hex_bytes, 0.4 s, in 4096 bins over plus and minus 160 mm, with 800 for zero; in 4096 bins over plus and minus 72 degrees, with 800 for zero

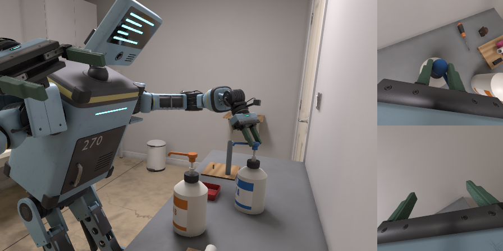R -176 15 402, 92 12 -38, -40 39 -83, 110. L 269 270 985, 36 76 -54, -84 1 -55, 32. Base. Camera 1329, 1 21 98, 100 -4 0

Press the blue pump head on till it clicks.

8008008008008008000007D87FF831800800800CC6800800800
